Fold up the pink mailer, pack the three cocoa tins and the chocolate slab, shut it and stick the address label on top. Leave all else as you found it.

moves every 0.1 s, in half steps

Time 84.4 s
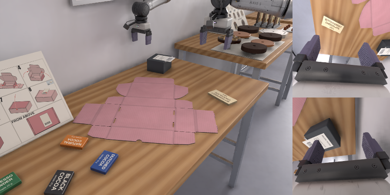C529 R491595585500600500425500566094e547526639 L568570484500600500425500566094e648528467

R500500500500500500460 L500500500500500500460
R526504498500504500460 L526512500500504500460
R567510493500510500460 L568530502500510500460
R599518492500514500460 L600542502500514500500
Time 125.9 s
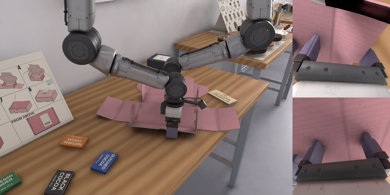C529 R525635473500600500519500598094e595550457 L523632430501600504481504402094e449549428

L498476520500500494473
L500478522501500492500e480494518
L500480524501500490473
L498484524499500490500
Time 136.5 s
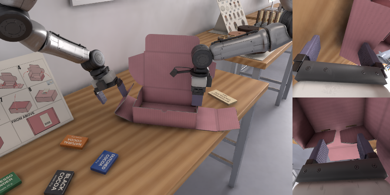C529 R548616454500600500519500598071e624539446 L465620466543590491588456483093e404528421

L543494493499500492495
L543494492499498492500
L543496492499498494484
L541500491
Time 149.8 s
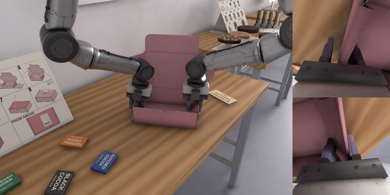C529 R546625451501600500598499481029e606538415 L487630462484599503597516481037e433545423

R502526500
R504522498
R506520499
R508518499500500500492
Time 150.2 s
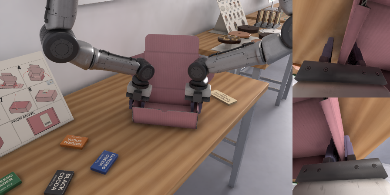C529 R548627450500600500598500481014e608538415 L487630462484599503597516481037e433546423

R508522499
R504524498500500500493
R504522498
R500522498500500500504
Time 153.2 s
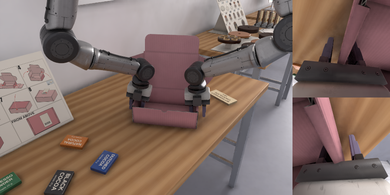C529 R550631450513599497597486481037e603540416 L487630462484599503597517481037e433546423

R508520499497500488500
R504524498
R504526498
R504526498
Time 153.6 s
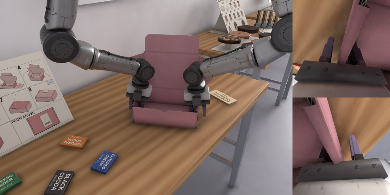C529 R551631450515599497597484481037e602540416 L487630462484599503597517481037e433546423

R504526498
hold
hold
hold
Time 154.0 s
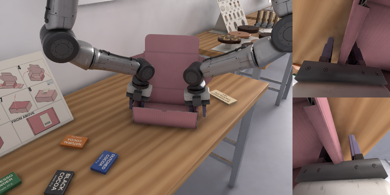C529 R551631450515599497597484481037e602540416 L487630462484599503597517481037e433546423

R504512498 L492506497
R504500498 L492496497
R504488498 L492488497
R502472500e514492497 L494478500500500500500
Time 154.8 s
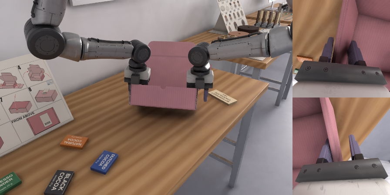C529 R549613450506600499598494481037e611535412 L488613462494600501598506481037e424542420

R492442501503500512500 L506442499497500488500
R498480500 L502480500
hold
hold
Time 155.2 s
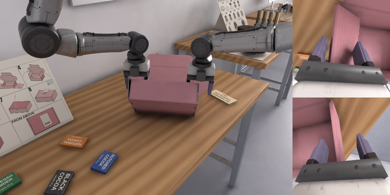C529 R548605450500600500598500481069e614532410 L488605462500600500598500481063e421540420

hold
hold
hold
hold
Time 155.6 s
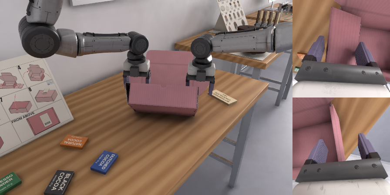C529 R549605450500600500598500481075e614532410 L488605462500600500598500481075e421540420

hold
R500502502
hold
R498502500
hold
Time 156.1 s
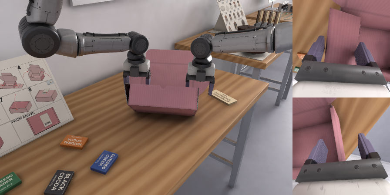C529 R548605450500600500598500481075e614532410 L488605462500600500598500481075e421540420

hold
R498504498490500503467
R499508494478498504500
R497508494473498506500
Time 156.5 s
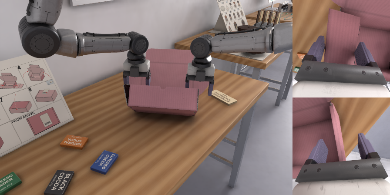C529 R548606450499600492598500481070e614534412 L488605462500600500598500481075e421540420

R497508494471498506500
R497508494472498504500
R497508494474500504500
R495506492473500506500
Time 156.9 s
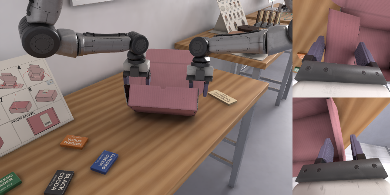C529 R547608448495596472598500482042e612537417 L488605462500600500598500481075e421540420

R497506494473498506500
R497506494471498506500
R495506494472500504500
R497506494474500504500
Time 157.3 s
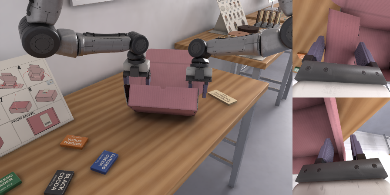C529 R546609447492588453599500483042e610540421 L488605462500600500598500481075e421540420

R497506494473498506500
R497506494473498506500
R496504496476498504500
R498502496484500503500
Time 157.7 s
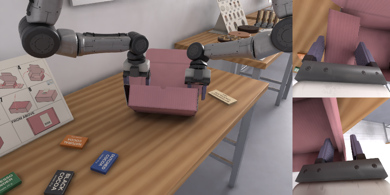C529 R545610445490577437599500484042e607542425 L488605462499600500598501481075e421541420

hold
hold
R500500500500500500460
R500500500500500500460
R500502500500500500460
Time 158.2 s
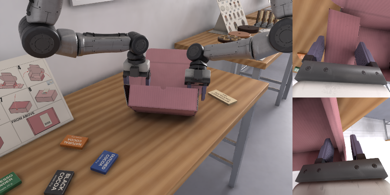C529 R545610445489575435599500484042e606543426 L488605462499600500598501481075e421541420

hold
R500500500500500500462
hold
hold
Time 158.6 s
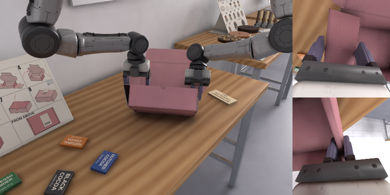C529 R545610445489575435599500484015e606543426 L488605462500600500598500481075e421541420

hold
hold
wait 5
R499504492508500499500
R497508486518500497500
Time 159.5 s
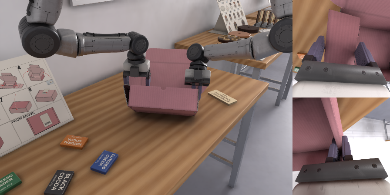C529 R545611445489576436599500484009e607542425 L488605462500600500598500481075e421540420

R497510482520500496500
R497510484518500496500
R499512484518500497500
R499512484518500497500
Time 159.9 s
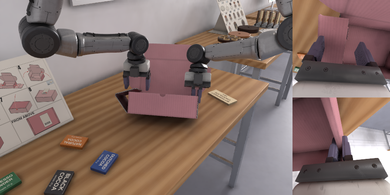C529 R545612441492585448599500484009e608539419 L488605462499600500598501481075e421540420

R499512486516500497500
R497514486516500497500
R499514486516500497500
R499516486516500497500
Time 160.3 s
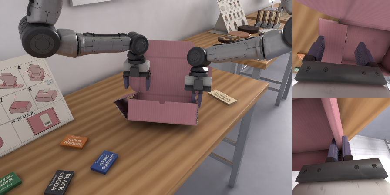C529 R544614438493592461599500484009e609537414 L489605462500600500598500481075e421541420

R499516488514500497500
R499516488512500497500
R499516490512500497500
R501516492512500497500
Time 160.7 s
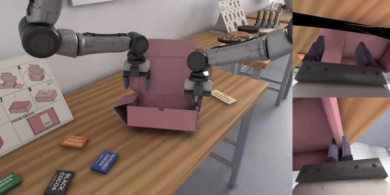C529 R544617435496597476599500484009e609535410 L489605462500600500598500481075e421541420

R502516498512500499500
R503516506512500499500
R507518515510502497500
R506516519510502497500
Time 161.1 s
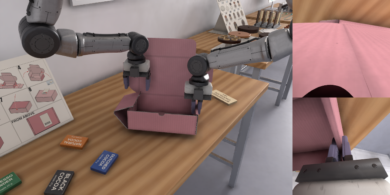C529 R544619436497599485599501484009e608534408 L488605461500600500598500481075e421541420

R508516523510502499500
R510516525508502499500
R510516527508502499500
R510516529506502499500e503508518
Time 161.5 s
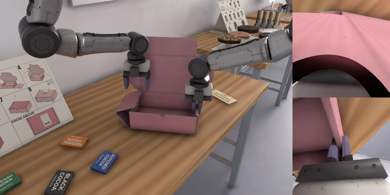C529 R546621441499600496599501483009e608534408 L488605462500600500598500481075e421541420

R510512529502502498500
R510508529498502500500
R510508527498502500500
R508508523498502500500
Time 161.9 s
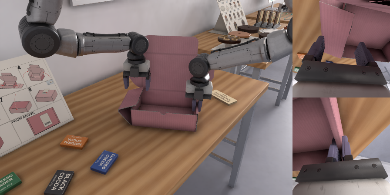C529 R547622446499600498598500482009e609535411 L488605462499600500598501481075e421540420

R506510519
R507510515
hold
hold
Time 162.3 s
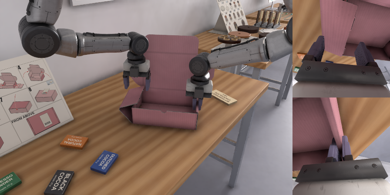C529 R548622448499600498598501481009e609535412 L488605461500600500598500481075e421540420

hold
L488506503497500488519
L476512504496500478500
L465514505494500473500
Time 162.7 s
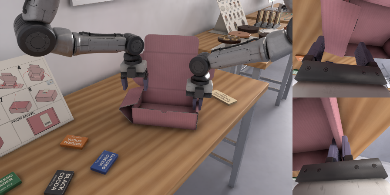C529 R548622448499600498598501481009e609535412 L486607462508600498598492481075e417538419

L469514506494500473500
L471514506494500471500
L473518506494500471500
L477524506494498471500
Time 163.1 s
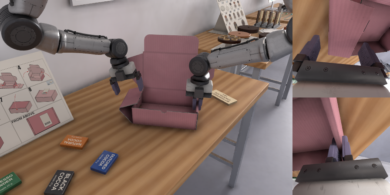C529 R548622448499600498598500481009e609536412 L480610463528596494594471482094e410533417

L484528505496498472500
L488530503496500472500
L494532501496500474480
L508526499497500484500
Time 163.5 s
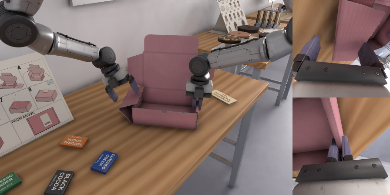C529 R548622448499600498598500481009e609536412 L477616463545589491587454484094e407532418

L524516496498500496468
L533506495
L535498495
L535496495
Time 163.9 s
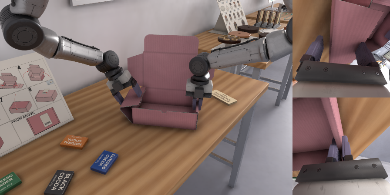C529 R548622448499600498598500481009e609536412 L483618462549587491585450484075e411534419

L535494495502500502500
L533494495503500510500
L533496495503500516500
L533498495502500520500
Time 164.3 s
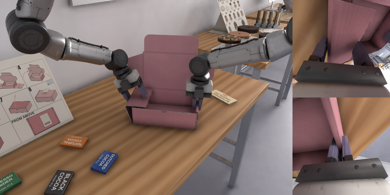C529 R548622448499600498598500481009e609536412 L490617461543590492588456483062e415537418

L528500496504500524497e530518504
L518508497506500529500
L506518500507500535500
L502524502507500537500
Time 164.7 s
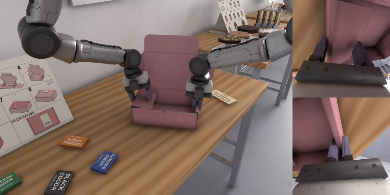C529 R548622448499600498598500481009e609536412 L493619460523597495596477482062e422541418

L502528502507500537478
L496530502506500529500
L498532500504500518490
L500532498501500508484
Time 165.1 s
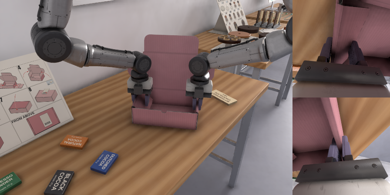C529 R548622448500600497598500481009e609535412 L492624461502600499598498482041e430545420

L494526500500500500490
L488516501500500498472
L484508503
L484506505
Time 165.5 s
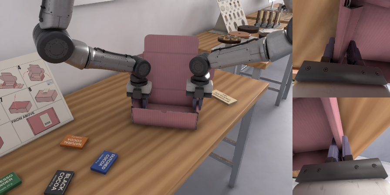C529 R548622448499600498598501481009e609536412 L490628461500600500598500482032e430545420

L486508505
L490510503
L498514502500500500497
L500514502
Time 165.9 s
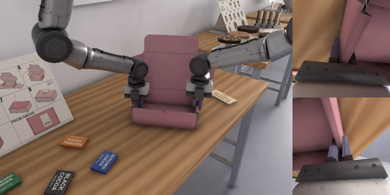C529 R548622448499600498598501481009e609536412 L488630461500600500598500482012e430544420

L500512502
L500514502
L500518502
L500520502
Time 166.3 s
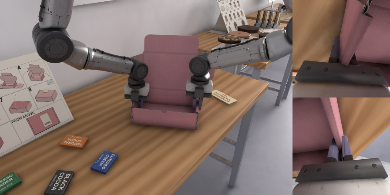C529 R548622448499600497598500481009e609535412 L488631461500600500598500482012e430545420

L500522502500500500488
L500522500
hold
hold
hold
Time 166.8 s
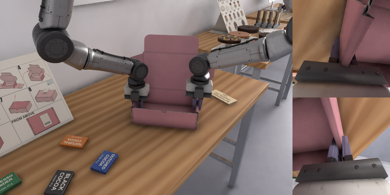C529 R548622448499600497598500481009e609536412 L488631461500600500598500482011e430545420

L500522500
hold
hold
hold
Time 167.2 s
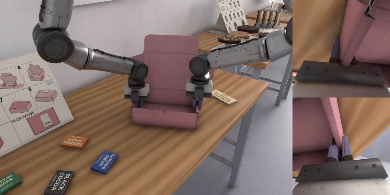C529 R548622448499600497598500481009e609536412 L488631461500600500598500482010e430545420

hold
L502522500500500500530
hold
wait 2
L502522500
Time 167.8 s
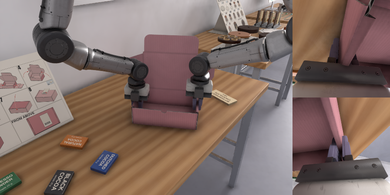C529 R548622448499600497598500481009e609536412 L488631461500600500598500482019e430545420

hold
hold
hold
hold
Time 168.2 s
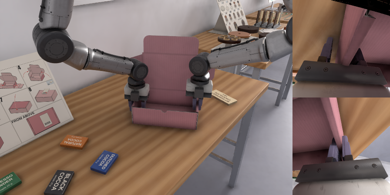C529 R548622448499600497598500481009e609536412 L488631461500600500598500482040e430545420

hold
L498520502501500506500
L494520501503500514500
L490520503504500520500
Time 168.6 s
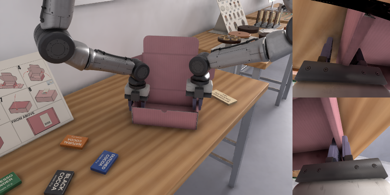C529 R548622448499600497598500481009e609536412 L487631461494600501598506482040e431545420

L488518503504500522500
L488518503504500524500
L488516503504500524500
L490518503503500518500e519506514
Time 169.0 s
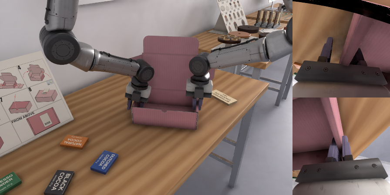C529 R548622448499600497598500481009e609536412 L485631462481598504596519482040e434546420

L496520502501500510500
L498524502
L498528500
L498530500
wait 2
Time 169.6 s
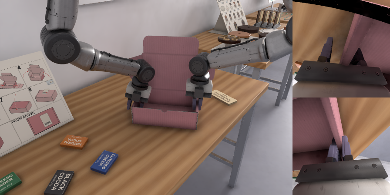C529 R548622448499600497598500481009e609536412 L485631462479598504596522482040e435546421

hold
L498520500
L500512500500500502500
L500504500500500500500
L502496500498500498531
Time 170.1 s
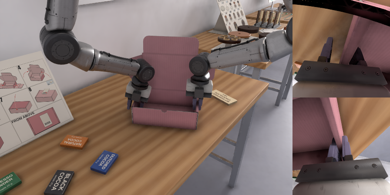C529 R548622448499600497598501481009e609536412 L485630462480598504596521482040e434546421

L506484499497500488500
L510476499496500480500
L512474499496500474500
L514476499496500474500
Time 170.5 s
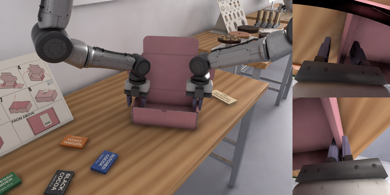C529 R548622448499600497598501481009e609536412 L487625461496600501598504482053e429544419

L510484499497500484500
hold
hold
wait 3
R502508504500502500540 L500502502500500500504
